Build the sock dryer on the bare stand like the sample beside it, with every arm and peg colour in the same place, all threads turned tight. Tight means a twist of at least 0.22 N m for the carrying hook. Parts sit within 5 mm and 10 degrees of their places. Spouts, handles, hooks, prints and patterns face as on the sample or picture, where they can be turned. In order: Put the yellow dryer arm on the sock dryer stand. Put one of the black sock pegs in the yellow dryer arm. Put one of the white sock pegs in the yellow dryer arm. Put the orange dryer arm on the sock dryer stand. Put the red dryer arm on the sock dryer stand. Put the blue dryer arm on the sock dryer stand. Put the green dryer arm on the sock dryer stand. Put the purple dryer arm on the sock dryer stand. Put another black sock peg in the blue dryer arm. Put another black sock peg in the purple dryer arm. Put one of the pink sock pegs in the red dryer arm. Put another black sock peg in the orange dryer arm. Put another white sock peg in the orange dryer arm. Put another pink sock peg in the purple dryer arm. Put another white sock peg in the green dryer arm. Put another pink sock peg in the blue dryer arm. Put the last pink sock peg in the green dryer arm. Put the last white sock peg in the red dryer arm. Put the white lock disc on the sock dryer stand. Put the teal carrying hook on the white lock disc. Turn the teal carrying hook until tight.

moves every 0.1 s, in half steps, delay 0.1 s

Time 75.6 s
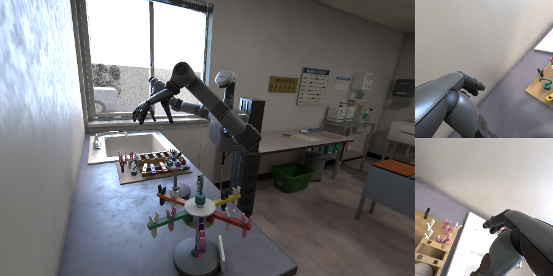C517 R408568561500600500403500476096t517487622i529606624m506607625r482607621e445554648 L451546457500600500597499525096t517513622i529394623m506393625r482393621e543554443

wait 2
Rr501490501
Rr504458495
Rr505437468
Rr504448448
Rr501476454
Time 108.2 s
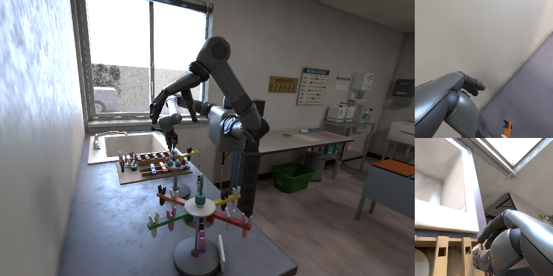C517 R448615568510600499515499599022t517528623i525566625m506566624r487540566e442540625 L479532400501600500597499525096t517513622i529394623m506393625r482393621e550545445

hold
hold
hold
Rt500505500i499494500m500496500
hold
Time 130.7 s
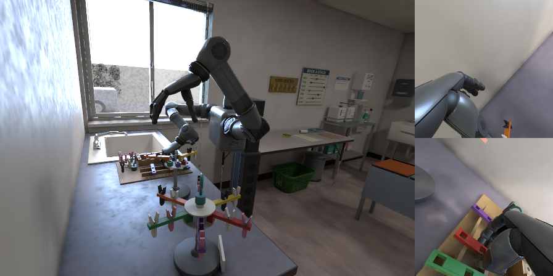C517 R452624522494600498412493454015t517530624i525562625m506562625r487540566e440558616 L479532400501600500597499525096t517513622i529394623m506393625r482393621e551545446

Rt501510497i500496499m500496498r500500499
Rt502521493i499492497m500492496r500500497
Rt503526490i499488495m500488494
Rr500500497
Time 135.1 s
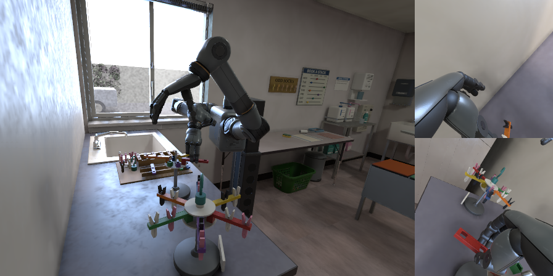C517 R491588462500600494491494401012t517532623i525561625m506561624r486543556e459545574 L479532400501600500597499525096t517513622i529394623m506393625r482393621e551545446

hold
Rt501513496i499493498m500494498
Rt501500500i500499500m500499500
Rt500499500i500501500m500501500
Rt500499500i500502500m500502500
R500498500t500499500i500502500m500502500
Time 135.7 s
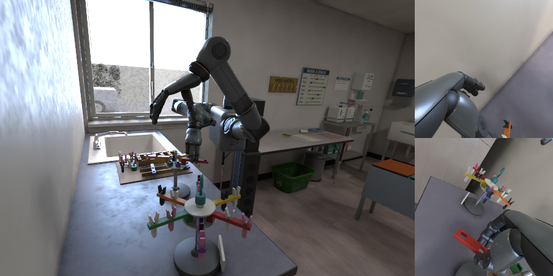C517 R491588462500600494491494401016t517530624i525563625m506562625r486543556e459545574 L479532400501600500597499525096t517513622i529394623m506393625r482393621e551545446

R500494500t500498500i500503500m500503500
R500482500t500495500i500504500m500505500r500499504e503486501
R500472500t500497500r500499505
R501480502m500502500r500499505
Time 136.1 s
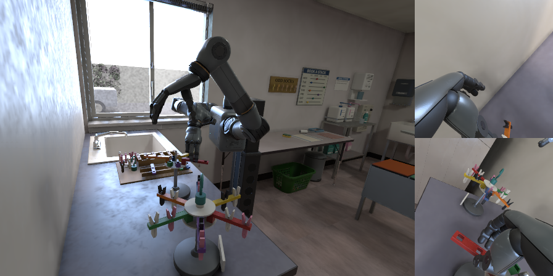C517 R491585462500600494491494401023t517527624i525566625m506566625r487542558e459544574 L479532400501600500597499525096t517513622i529394623m506393625r482393621e551545446

Rr500499505
R500500500r500499505
Rr500499504
hold
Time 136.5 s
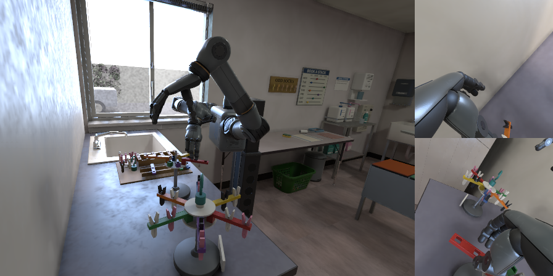C517 R491584462500600493491494401025t517526624i525568625m506567625r487541565e459542574 L479532400501600500597499525096t517513622i529394623m506393625r482393621e551545445

Rt500496501i501506501m500497497
Rt500484502i502518502m500484486
Rt500471501i503528501m500477468
Rt500468498i503530498m500483463
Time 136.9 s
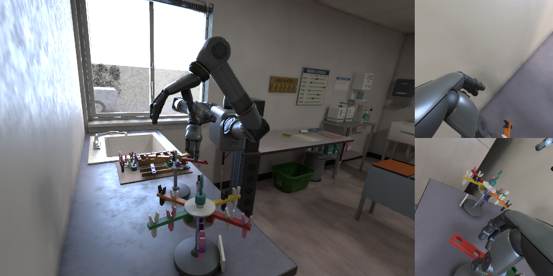C517 R491584462500600494491494401035t517517625i526580627m506557616r487540566e459542574 L479532400501600500597499525096t517513622i529394623m506393625r482393621e551545446

Rt500476496i502520497m500493467
Rm500498484
Rm500498493
Rm500500496
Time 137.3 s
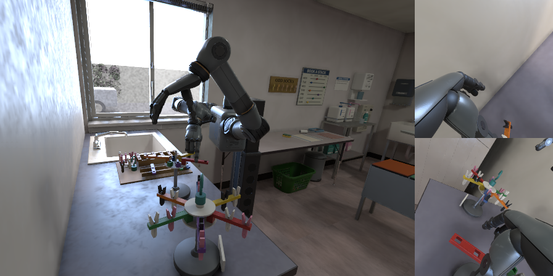C517 R491584462500600494491494401069t517488622i529604624m506544578r487540566e459542574 L479532400501600500597499525096t517513622i529394623m506393625r482393621e551545446

Ri501507497m500494496r500497495
Rm500498491r500498494
Ri501507497m500499491r500498494
Ri501507497m500500492
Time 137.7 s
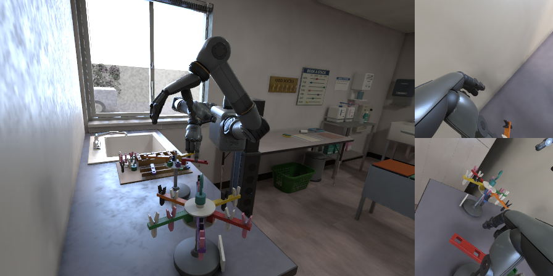C517 R491584462500600494491494401069t517488622i529606623m506540571r487538561e459542574 L479532400501600500597499525096t517513622i529394623m506393625r482393621e551545446

Ri501507497m500500496
Ri501507497
Ri501507497m500500499
Ri501507496
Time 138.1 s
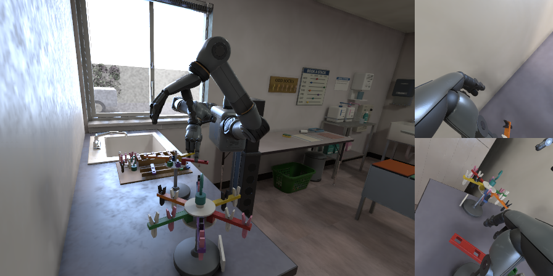C517 R491584462500600494491494401072t517488622i530612621m506541565r487538559e459542574 L479532400501600500597499525096t517513622i529394623m506393625r482393621e551545446

Ri501507496
Ri501507496
hold
Ri501507496
Ri501506496
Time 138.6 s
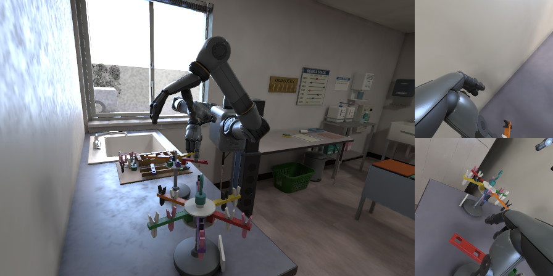C517 R491584462500600494491494401076t517488622i531619617m506540565r487538559e459542574 L479532400501600500597499525096t517513622i529394623m506393625r482393621e551545446

R501498502i501506496
R499482503498490501500i501506495
R496462506495478503500i501506495
R489450523493468504500i501506495
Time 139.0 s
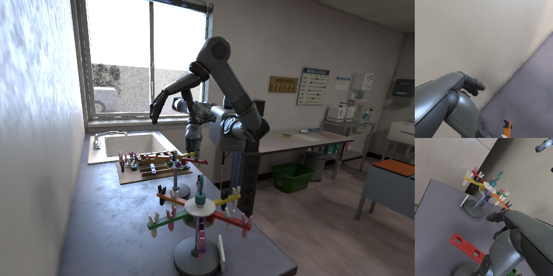C517 R491582462500600493494493400079t517488622i531625613m506540565r487538559e459542574 L479532399501600500597499525096t517513622i529394623m506393625r482393621e551545446

R483448542492460506500i501506495
R472462564491452509500i501506495
R463480582491446509500i501506495
R459496591492444511500i501506495e454536577
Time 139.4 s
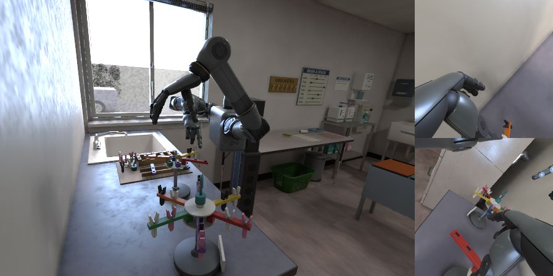C517 R488572471498599487525487404080t517487622i532629611m506540565r487538559e452543584 L479532399501600500597499525096t517513622i529394623m506393625r482393621e551545445

R458508593494444514500i501506495e463538573
R461520592495444516500i500506495e471544566
R462528589497444515500i500505495e479546560
R463536586497444517500i500505494e484544557
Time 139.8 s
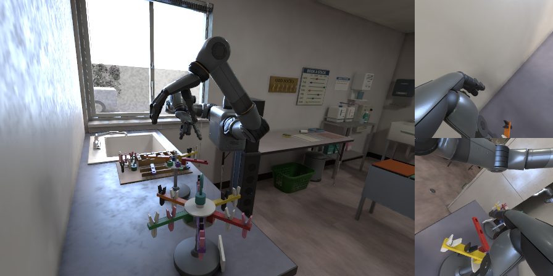C517 R479574491495598479564487424084t517487622i532635605m506540565r487538559e443552601 L479531400501600500597499525096t517513622i529394623m506393625r482393621e550545445

R464544583497444520500i500505494
R465552581497444521500i500504495
R468558577499444521500
R468562575500446522500
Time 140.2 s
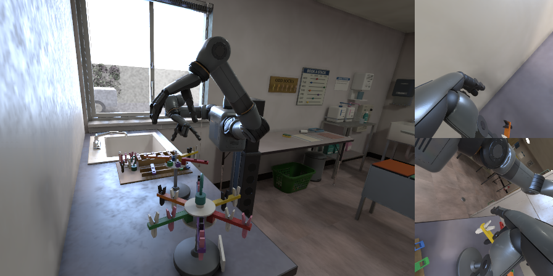C517 R471583509491596472591496458087t517487622i533641598m506540565r487538559e440562613 L479532400501600500597499525096t517513622i529394623m506393625r482393621e551545445

R468564575502446526500
R469564576503446528500e501516542
R468564575503448528500e502510544
R469564572503450528500e504510543
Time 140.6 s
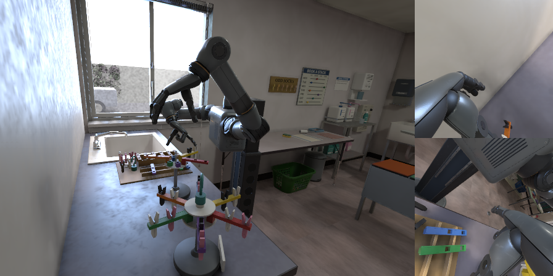C517 R464596525487593467599514498087t517487622i533642597m506540565r487538559e440569622 L479532400501600500597499525096t517513622i529394623m506393625r482393621e551545445

R474560567503452528500e505510545
R478556554504458525500
R485554537504466521500
R492550520504476516500
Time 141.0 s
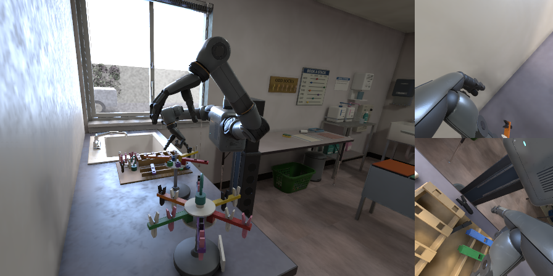C517 R458610539481590462589532533087t517487622i533642597m506540565r487538559e441571632 L479532400501600500597499525096t517513622i529394623m506393625r482393621e551545446

R497542508501486511500
R499524503501494506500
R500508500
hold
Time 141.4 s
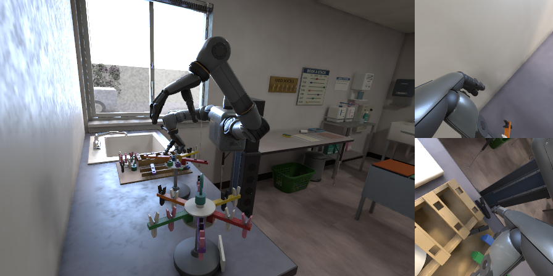C517 R456618542479589460581539544087t517487622i533642597m506540565r487538559e442574633 L479532400501600500597499525096t517513622i529394623m506393625r482393621e551545446

hold
R500510500
R499520503
R499522503499500498500
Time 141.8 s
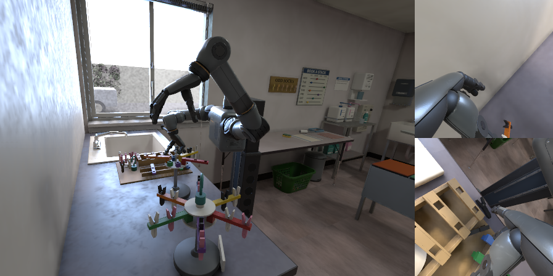C517 R457619542478589461581539544087t517487622i533642597m506540565r487538559e442574633 L479532400501600500597499525096t517513622i529394623m506393625r482393621e551545446

R501522502
R501520502
R500514500
R501508497
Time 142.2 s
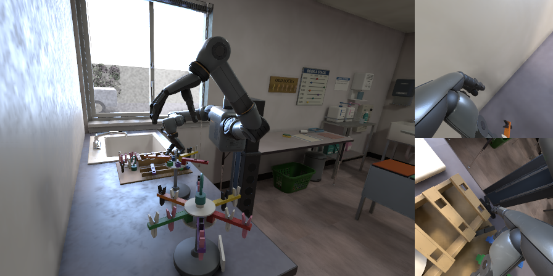C517 R456624542479589460581539544087t517487622i533642597m506540565r487538559e443576634 L479532400501600500597499525096t517513622i529394623m506393625r482393621e551545446

R504504491
R508500485
R509500482
R511500477
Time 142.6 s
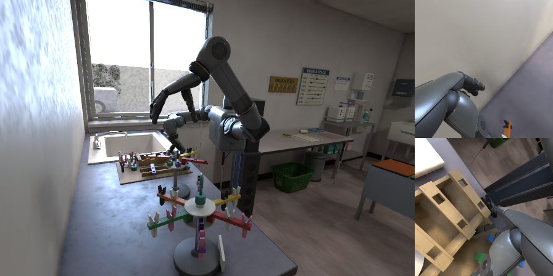C517 R457625541479589460581538544088t517487622i533643596m506540565r487538559e442577632 L479531400501600500597499525096t517513622i529394623m506393625r482393621e551545446

R511500474
R513500473498500501500
R511500474
R511500477
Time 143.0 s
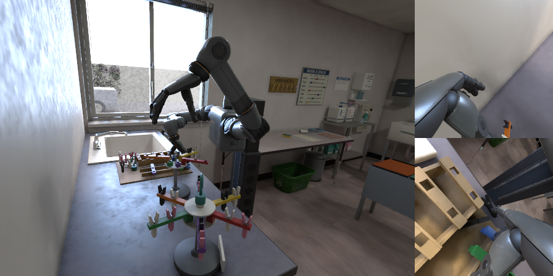C517 R460625535479589460581539544088t517487622i533643596m506540565r487538559e442578626 L479532400501600500597499525096t517513622i529394623m506393625r482393621e551545446

R509500482
R504500491
hold
Ri500499501
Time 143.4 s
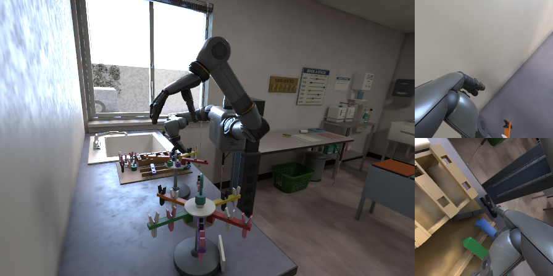C517 R461625531479589460581539544088t517487622i533643596m506540565r487538559e442578622 L479532399501600500597499525096t517513622i529394623m506393625r482393621e551545446

hold
R502500499
R505500488
R511500477497500499500
R517500467495500498500i500500501
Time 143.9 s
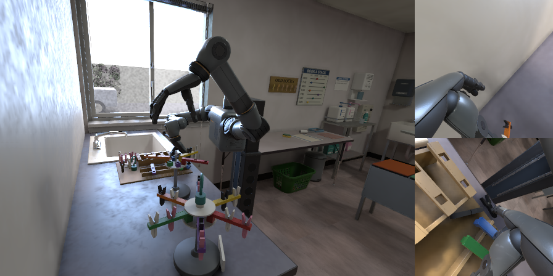C517 R462625529479589460581539544087t517487622i533642597m506540565r487538559e442578621 L479531400501600500597499525096t517513622i529394623m506393625r482393621e551545446

R522500460495500498500
R526500453496500497500
R527500448495500498500
R526500446495500498500i500503496
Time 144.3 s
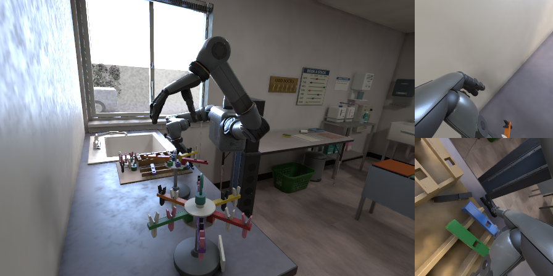C517 R467625520481588457582538543088t517487622i533643597m506540565r487538559e443579613 L479531400501600500597499525096t517513622i529394623m506393625r482393621e551545446

R526500446494500496500i500504494
R524500445494500496500i500504494e509498457
R521500444495500498500i500504495
R517500446495500498500i500502498
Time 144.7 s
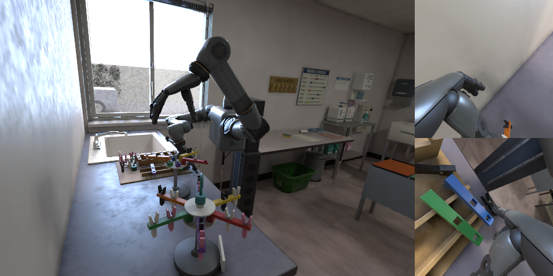C517 R473625507483587454583538541089t517487622i534645594m506540565r487538559e445579603 L479532400501600500597499525096t517513622i529394623m506393625r482393621e551545446

R513500446494500496500i500500501
R509498451495500498500i499497504
R506498459495500498500
R504500469i499497503
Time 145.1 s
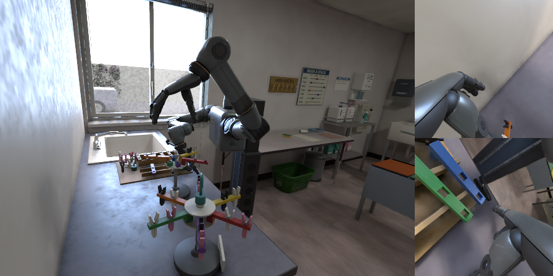C517 R475625496485586451583538540089t517487622i534645594m506540565r487538559e448579593 L479532399501600500597499525096t517513622i529394623m506393625r482393621e551545446

R502498477497500499500i500498502
R501486488
R496472502
R486460521503500501500
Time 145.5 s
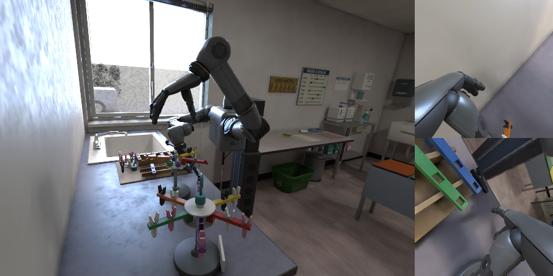C517 R476623492485585450584538540087t517487622i533643596m506540565r487538559e450578588 L479532399501600500597499525096t517513622i529394623m506393625r482393621e551545446

R472454537506500504500
R463450550510500506500
R457450556512500510500
R461454551511500508500
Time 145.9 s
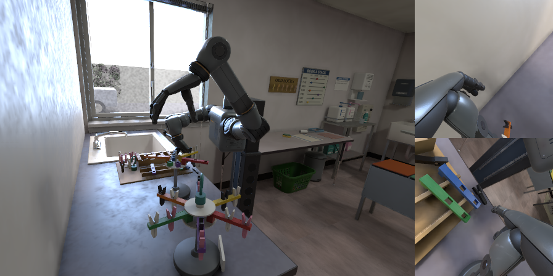C517 R469613500482587454582539541087t517487622i533643596m506540565r487538559e447574593 L479532400501600500597499525096t517513622i529394623m506393625r482393621e551545446

R470464542510500506500e487468522
R481478525
hold
R500500500503500501500
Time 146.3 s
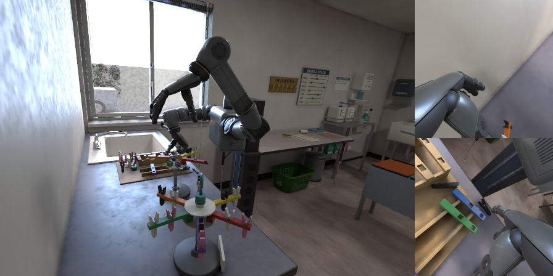C517 R463606508479589459581540543087t517487622i533643596m506540565r487538559e444568598 L479532400501600500597499525096t517513622i529394623m506393625r482393621e551545446

hold
R500502500
R506512504504504498500
R513526507508510494500
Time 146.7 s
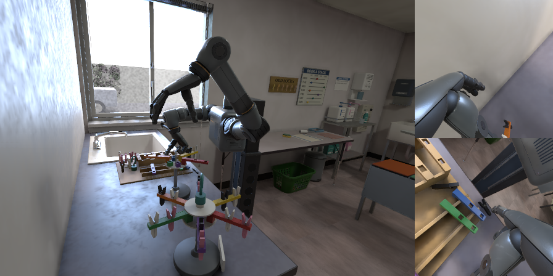C517 R463607508478589460581539544087t517487622i533643596m506540565r487538559e444568598 L479532399501600500597499525096t517513622i529394623m506393625r482393621e551545446

R518536509512512494500
R519538511512512494500
R519542511512514494500
R520542512512514494500
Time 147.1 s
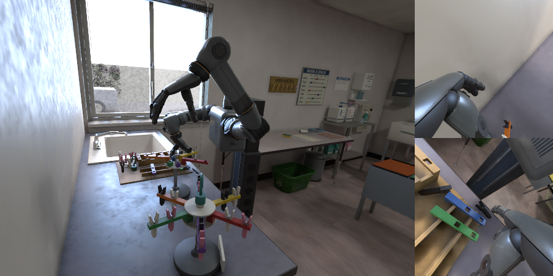C517 R467615510480593470587531539087t517487622i533643596m506540565r487538559e445571597 L479532399501600500597499525096t517513622i529394623m506393625r482393621e551544446

R516542510509508495500
R513542507505504497500
R506536504
R503530501
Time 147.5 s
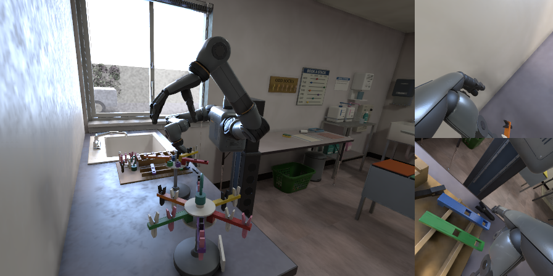C517 R471624512481595477590527536087t517487622i533643596m506540565r487538559e446575597 L479532400501600500597499525096t517513622i529394623m506393625r482393621e551544446

R501524502
R500516500
R502508495
R503502489
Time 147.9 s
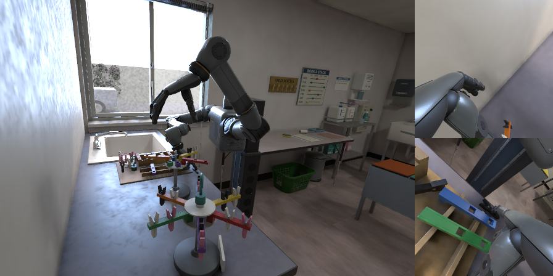C517 R471629512481595477590527536088t517487622i533643596m506540565r487538559e446578597 L479531400501600500597499525096t517513622i529394623m506393625r482393621e551544446

R504500482i500499501
R506500477i500499502
R508500471i500498503
R509500469
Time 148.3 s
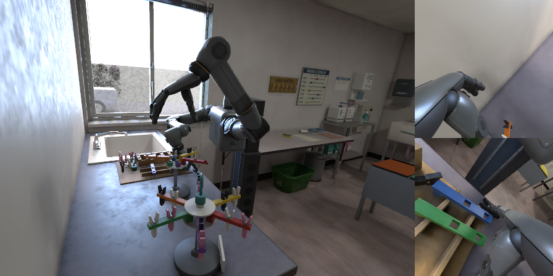C517 R472629508481596477590526536088t517487622i533644596m506540565r487538559e448578593 L479532400501600500597499525096t517513622i529394623m506393625r482393621e551545446

R509500469i499497504
R510500468i500498502
R509500469i500501498
R508502471i500505494
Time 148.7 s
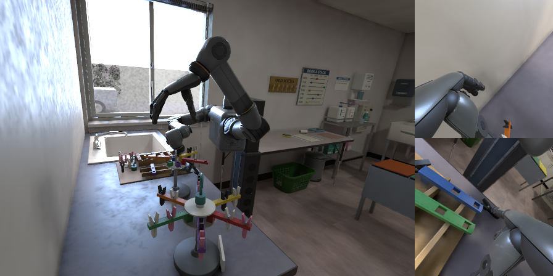C517 R474629501481596478590526536087t517487622i533642598m506540565r487538559e451577586 L479531400501600500597499525096t517513622i529394623m506393625r482393621e551545446

R507502474i500505494
R505502479i500505494
R503500489i500504494
Ri500501499
